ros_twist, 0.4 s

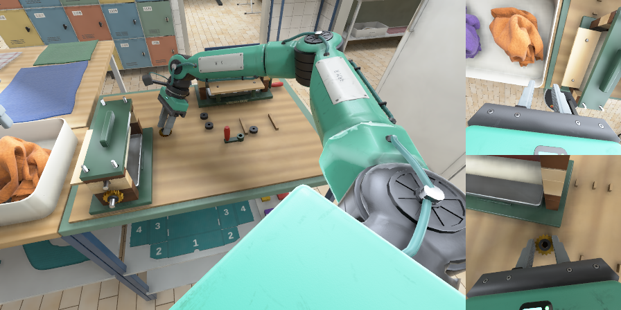R 694 -293 35, 8 50 -86, 99 -16 0, 35. L 706 46 239, 1 0 -100, -51 -86 0, 34. Base. Head -44 47. Camera 115 -56 534, 49 -47 -74, -69 -72 0

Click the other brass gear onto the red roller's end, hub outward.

right_twist: {linear: {x: 0.002, y: 0.004, z: -0.006}, angular: {x: 0.00, y: 0.00, z: 0.00}}
right_gripper: {position: 0.035}
left_twist: {linear: {x: -0.001, y: -0.001, z: 0.001}, angular: {x: 0.00, y: 0.00, z: 0.00}}
left_gripper: {position: 0.034}
cmd_vel: {linear: {x: 0.000, y: 0.000}, angular: {z: 0.000}}
head: {pan: 0.00, tilt: 0.00}
